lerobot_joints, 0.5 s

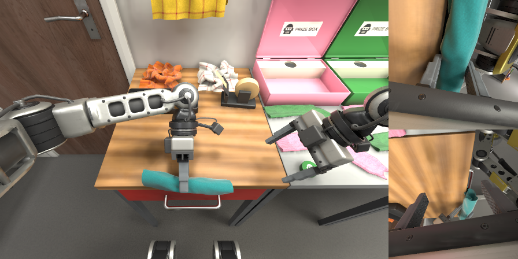R joints 39 79 -53 128 -81 62 119, 316 -206 878, 0 53 -85, -98 -15 -9, 90. L joints 63 17 -84 88 -73 101 -16, 274 24 832, -71 -1 -70, -70 0 71, 39. Torso joints 383. Base. Head 0 52. Camera 115 0 1249, 62 0 -79, 0 -100 0
{"right_j1.pos": 38.7, "right_j2.pos": 78.9, "right_j3.pos": -52.9, "right_j4.pos": 127.8, "right_j5.pos": -80.9, "right_j6.pos": 62.5, "right_j7.pos": 119.1, "right_grip.pos": 82, "left_j1.pos": 62.7, "left_j2.pos": 17.0, "left_j3.pos": -84.2, "left_j4.pos": 88.0, "left_j5.pos": -72.7, "left_j6.pos": 100.9, "left_j7.pos": -16.4, "left_grip.pos": 35, "t1.pos": 382.6, "forward.pos": 0.0, "left.pos": 0.0, "turn_left.pos": 0.0, "pan.pos": 0.0, "tilt.pos": 52.0}

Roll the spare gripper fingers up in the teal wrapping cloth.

{"right_j1.pos": 38.7, "right_j2.pos": 78.9, "right_j3.pos": -52.9, "right_j4.pos": 127.8, "right_j5.pos": -80.9, "right_j6.pos": 62.5, "right_j7.pos": 119.1, "right_grip.pos": 82, "left_j1.pos": 63.7, "left_j2.pos": 15.6, "left_j3.pos": -83.9, "left_j4.pos": 83.3, "left_j5.pos": -72.6, "left_j6.pos": 102.5, "left_j7.pos": -19.4, "left_grip.pos": 27, "t1.pos": 382.6, "forward.pos": 0.0, "left.pos": 0.0, "turn_left.pos": 0.0, "pan.pos": 0.0, "tilt.pos": 52.0}
